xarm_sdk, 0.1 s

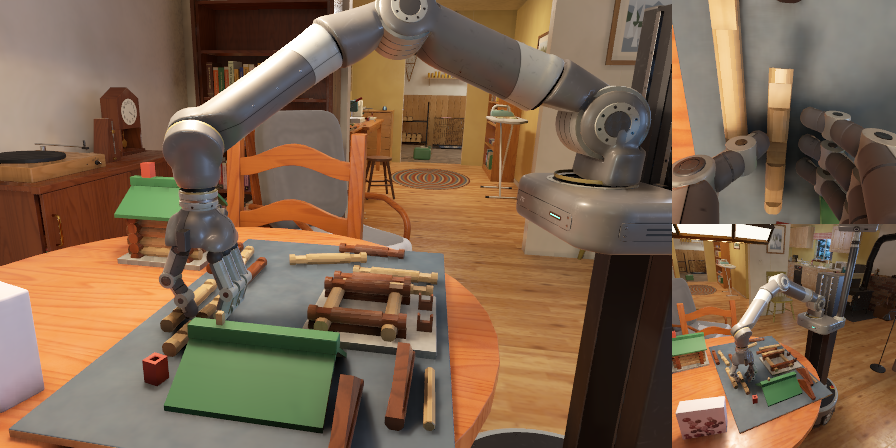R 742 71 46, 0 0 -100, -97 25 0, 30, tips 0 -28 176, 30 25 178, 0 26 178, -30 25 178. Base. Camera 566 832 404, -6 -96 -27, -100 5 2
arm.set_servo_cartesian([742.1, 71.2, 46.2, -180.0, -0.1, -104.3])
arm.set_gripper_position(167)
arm.move_thumb(0.0, -27.5, 175.7)
arm.move_index(30.3, 25.1, 178.1)
arm.move_middle(0.0, 25.7, 178.2)
arm.move_ring(-30.3, 25.1, 178.0)
base.move(0.0, 0.0, 0.0)

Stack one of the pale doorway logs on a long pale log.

arm.set_servo_cartesian([737.2, 71.9, 43.1, -180.0, -0.1, -104.3])
arm.set_gripper_position(166)
arm.move_thumb(0.0, -27.3, 175.7)
arm.move_index(30.3, 25.2, 178.1)
arm.move_middle(0.0, 25.1, 178.2)
arm.move_ring(-30.3, 25.3, 177.9)
